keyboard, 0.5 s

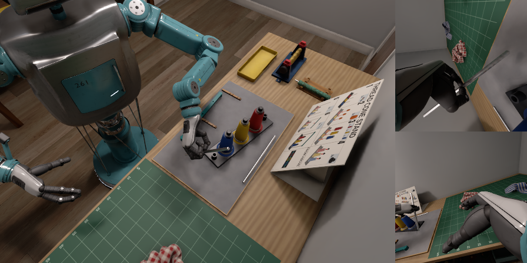R -361 651 269, 75 50 42, 49 0 -87, 96, tips 15 -12 123, 21 106 124, 4 106 125. L 36 711 375, 65 67 -34, 50 -4 87, 0, tips 18 -37 105, 19 -55 108, 7 -45 63. Base. Camera 860, 1 84 55, 100 -1 0

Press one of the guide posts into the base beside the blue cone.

L> d21 r44 w21 k11 q2 l18
